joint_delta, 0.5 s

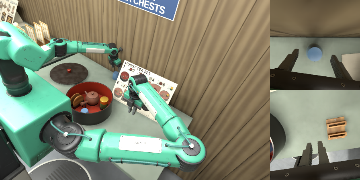R joints 109 63 -98 129 -78 91 -115, 438 -270 228, 0 1 -100, 0 -100 -1, 15. L joints 87 18 -95 52 85 -70 25, 832 159 98, 26 -5 -96, -17 -99 0, 80. Torso joints 624. Base. Camera -119 -559 929, 67 35 -66, 57 -81 15

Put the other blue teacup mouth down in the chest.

L457489502477479534494500 B500500500
